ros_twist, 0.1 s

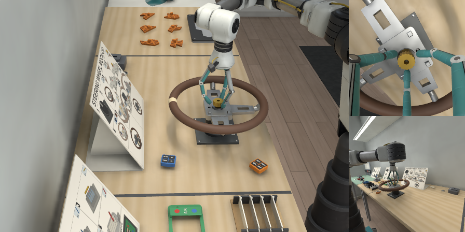R 403 -242 135, 0 0 -100, 44 -90 0, 44, tips 0 -28 200, 24 14 200, -24 14 200. Base. Camera 675 1003 957, -8 -81 -58, -100 8 2

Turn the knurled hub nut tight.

twist: {linear: {x: -0.007, y: -0.003, z: -0.004}, angular: {x: -0.03, y: 0.05, z: 2.08}}
gripper: {position: 0.044}
thumb: {thumb_x: 0.000, thumb_y: 0.000, thumb_z: 0.000}
index: {index_x: 0.000, index_y: 0.000, index_z: 0.000}
middle: {middle_x: 0.000, middle_y: 0.000, middle_z: 0.000}
cmd_vel: {linear: {x: 0.000, y: 0.000}, angular: {z: 0.00}}
